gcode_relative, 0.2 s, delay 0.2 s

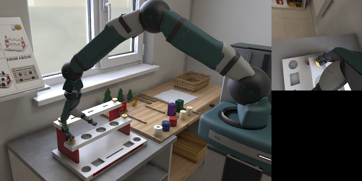R 297 -497 963, -38 44 -81, 52 -63 -58, 96, tips 15 -12 123, 24 104 125, 7 104 126. Base. Camera 763 197 1439, -70 -63 -35, -68 73 3

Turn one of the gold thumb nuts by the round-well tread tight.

G91 G1 X17.6 Y-0.4 Z0.1 A0.3 B-0.2 C-24.0 S96.0
M100 (middle) 0.0 1.0 -0.4
